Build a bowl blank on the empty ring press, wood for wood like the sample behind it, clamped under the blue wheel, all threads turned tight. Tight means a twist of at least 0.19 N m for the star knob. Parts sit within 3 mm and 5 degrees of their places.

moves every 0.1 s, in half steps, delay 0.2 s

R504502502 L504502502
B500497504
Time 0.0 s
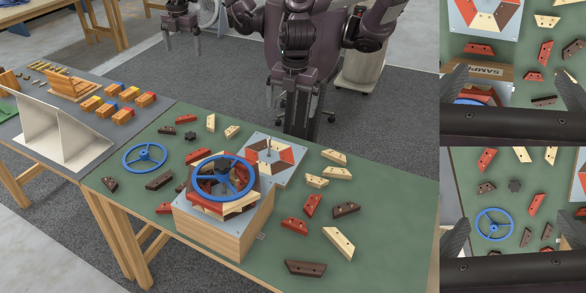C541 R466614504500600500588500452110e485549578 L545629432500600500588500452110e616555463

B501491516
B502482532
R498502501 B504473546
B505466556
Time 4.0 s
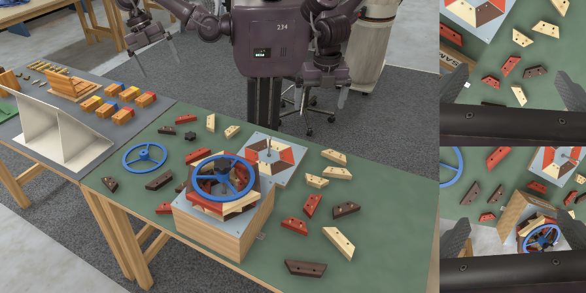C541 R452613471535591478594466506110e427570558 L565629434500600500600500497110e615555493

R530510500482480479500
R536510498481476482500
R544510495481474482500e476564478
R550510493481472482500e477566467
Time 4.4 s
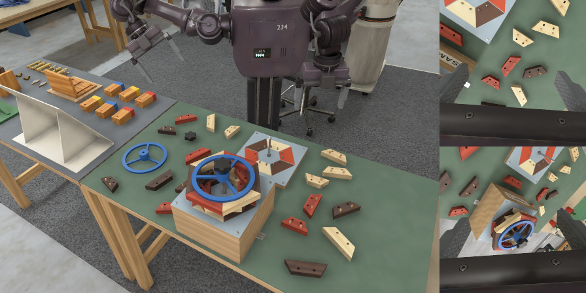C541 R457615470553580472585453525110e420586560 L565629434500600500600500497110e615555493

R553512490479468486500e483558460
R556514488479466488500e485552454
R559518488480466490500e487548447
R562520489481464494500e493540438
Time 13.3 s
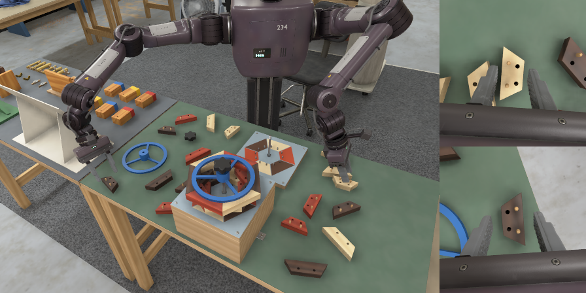C541 R395691436527591470426499433052e418607519 L596692424536591482455501411038e617584472

L502524503e504526492
L501526502e497520492
L502528503
L501526502
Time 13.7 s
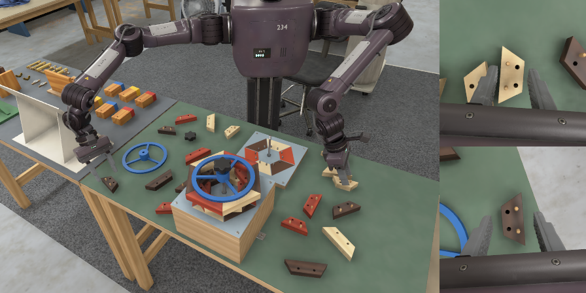C541 R395691436527591470426499433052e418607519 L596695424536591481455500411038e619588471

L501524502500500500462e498520494
L501514502
L502506503
hold
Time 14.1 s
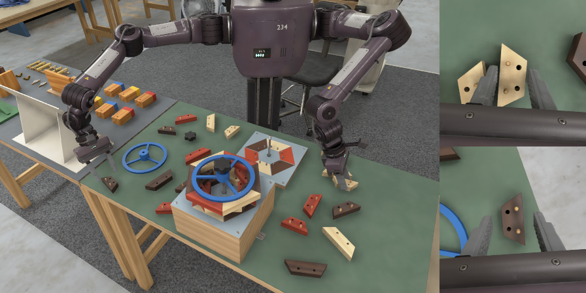C541 R395691436527591470426499433052e418607519 L596701424537591481455500411038e618592470

hold
L501494502
L501482502
L501460502
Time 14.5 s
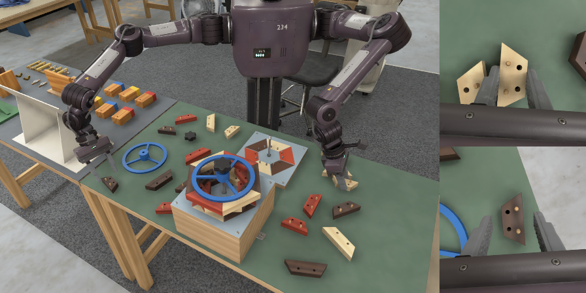C541 R395691436527591470426499433052e418607519 L596702424537591481455500411032e619593470

L502446503
L500452503500504500500
L494468505500512500500
L478484507500534500500
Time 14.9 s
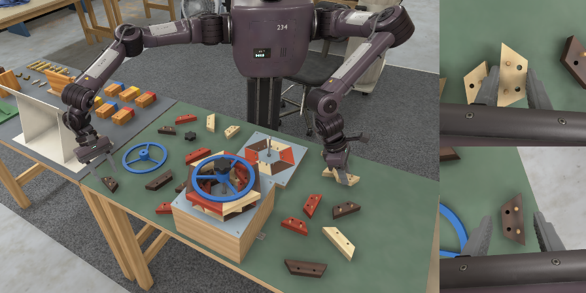C541 R395691436527591470426499433052e418607519 L596693424536591481455500411032e621588471

L460496510500556500500
L446502515500576500500e524500509
L434502519500590500500e544518509
L428502521500596500500e544512512
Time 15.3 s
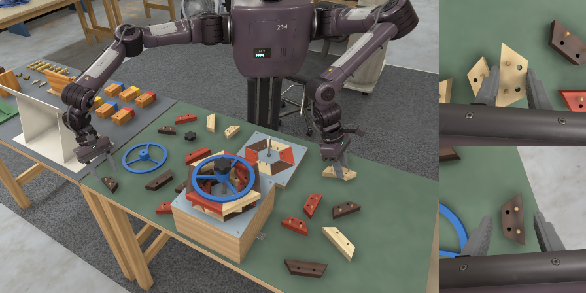C541 R395691436527591470426499433052e418607519 L592689425532591475439500421032e623584474

L428502521500598500500e532494516
L427502526501598502500e539508515
L426502528501598502500e540516513
L429502529500600500500
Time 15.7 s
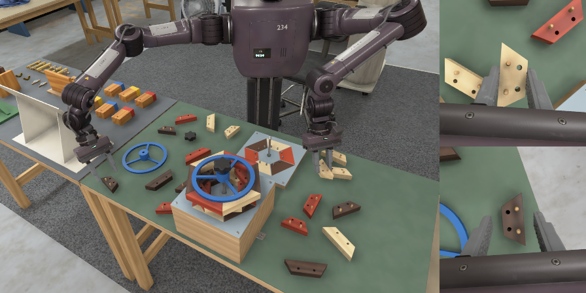C541 R396691436527591470426499433052e418607519 L575689430506591459401501488032e631586476

L430502530500600500500e519518506
L428502534501598502500e509520498
L430502533501598502500e488504491
L433502533500600500500e465492484
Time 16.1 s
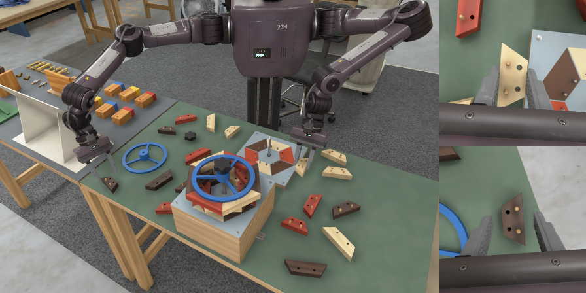C541 R395691436527591470426499433052e418607519 L558689436476591467420501560032e637590478

L435504537500600500500e449490479
L437508535500598500500e431488475
L439514536500594500500
L449516531498582501500
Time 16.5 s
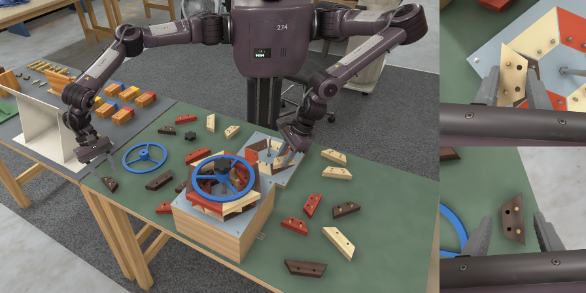C541 R395691436527591470426499433052e418607519 L543689443460591493483500599032e631590475

L462516526498566501500
L478510517500542500500
L492506509500520500500
L501504504500508500500
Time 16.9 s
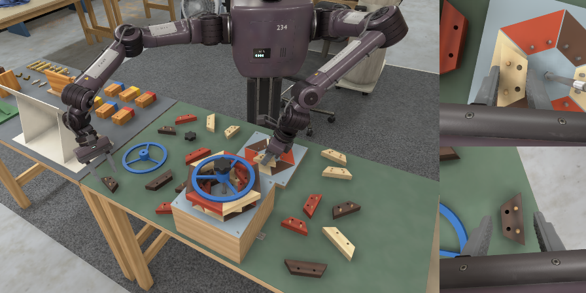C541 R395692436527591470426499433052e418607519 L531692449464591518545500589032e614589470

hold
hold
hold
R502524503 L500504500
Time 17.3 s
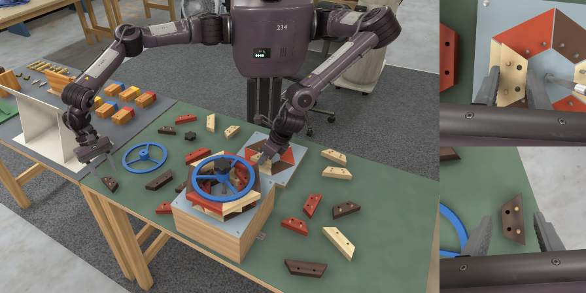C541 R395691436527591470426499433052e418607520 L529693450466591522553500585032e610589469

R502544503502500499500 L498506501
R502548503 L501510502
R504540502 L501514502
R504522502 L501518502
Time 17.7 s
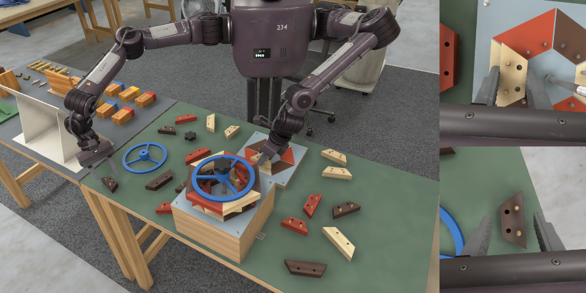C541 R395698436528591470426501433052e418609518 L529694450466591522553500585032e610589469

L501518502
L501512502
hold
hold
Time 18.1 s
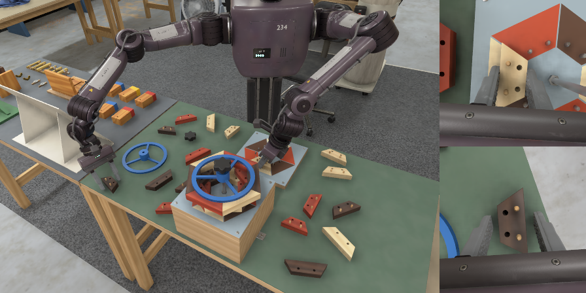C541 R396702436527591470426500433052e419611517 L529697450466591522553500585032e609591468

hold
R501500502500500500460 L501504502498500501510
R501500502500500500460 L501504502498500501509
R502500503500500500460
hold
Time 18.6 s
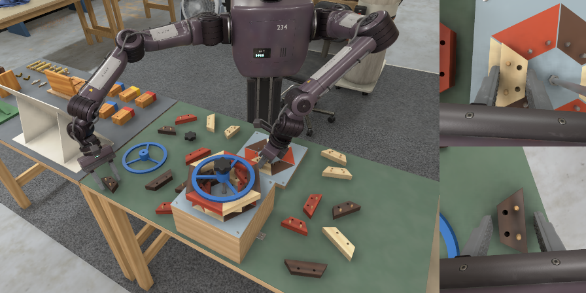C541 R395702436528591470426500433052e419611516 L529697450466591522553500585032e609591468

R501500502500500500460
R504500502500500500468
R504498502 L504498502
R502492503498500501500 L504490502
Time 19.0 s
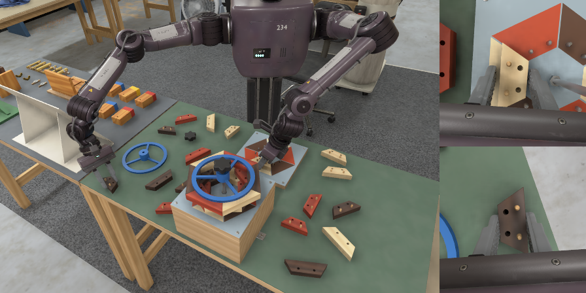C541 R395702436528591470426501433032e419611516 L529698450466591521553500585041e609592468

R502480503 L501476502500500500511
R502460503 L501446502
R507444502 L502418503
R523444508500506500500 L505404504
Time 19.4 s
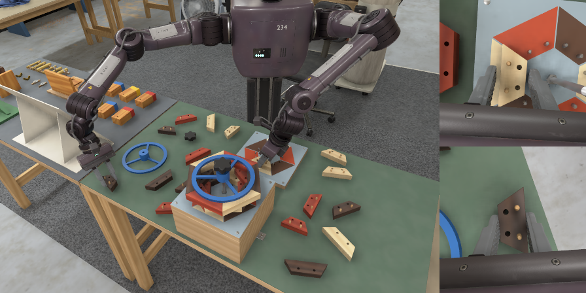C541 R395698436527591470426500433032e418610518 L529693450465591521553500585041e610590469

R545458513500516500500 L507406502500498500500
R573480520500528500500 L518432494500494500500
R597494525500536500500 L536462485500490500500
R613498527500542500500 L564486472500484500500
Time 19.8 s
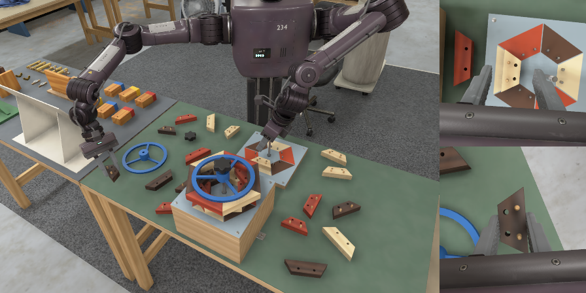C541 R402688438524591467420500440032e416608526 L530673450465591520552501585052e615579474

R623498527499546498500 L590498460500476500500
R626500530499546498500 L603502454501472502500
R625500533500546500500 L607502452500470500500e568516524
R623502533502548499500 L607502449500470500500e570528523
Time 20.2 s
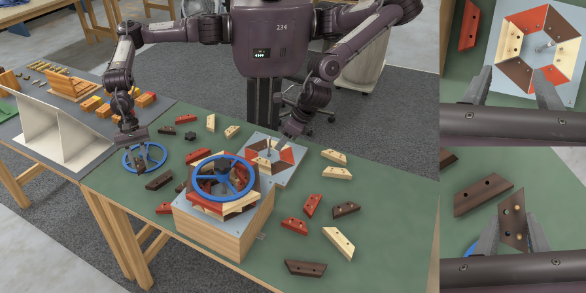C541 R427688444512591461405499469032e414612543 L545669442462591515539501592052e626577478

R620502532500548497500 L607502449500470500500e561528524
R620502532502546499500 L605504450500470500500e554528525
R615502533500544500500 L603506454499470498500e545526523
R611502531500544500500e532458363 L600514457499472498500e537526519
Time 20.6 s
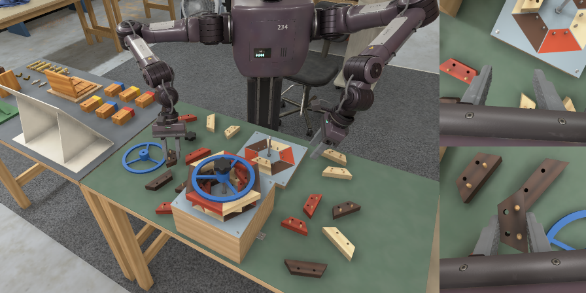C541 R454688451498591459400500505032e414612541 L569670431459591506516500599052e642582484

R609502531500544500500e558452341 L597524459502474499500e530530513
R602500528500542500500e583454337 L591534458500474500500e522530509
R597502529502538499500e602462353 L587540459500476500500
R596502528502538499500e627450369 L581540464500478500500e514528502
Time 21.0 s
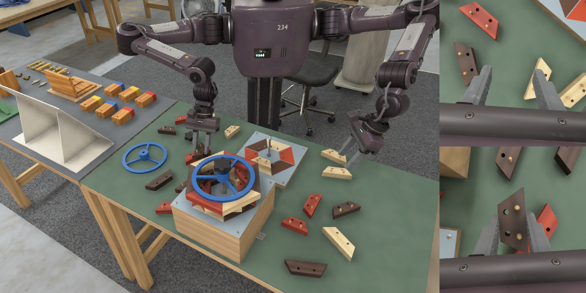C541 R478687458485591462407500537032e421604513 L591673421459591498494500600052e652589489

R596502528500538500500e648438388 L568538471499480498500e513534500
R596500530500538500500e654442416 L560538477499482498500
R601502531499540498500e662446443 L546530481499488498500
R608508534499542498500e670448466 L524520489500494500500
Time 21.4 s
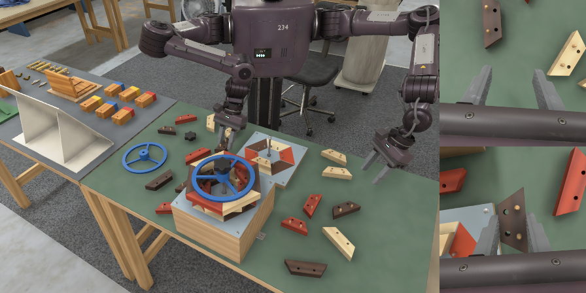C541 R497688463476591467419500558032e449593483 L606681414460591492480500598052e655596491

R604516534502542499500e663456490 L509510496500496500500
R591522531502536499500e639466508 L503502500
R568522524499526498500e604478514
R536518515499516498500e557488512 L495500504
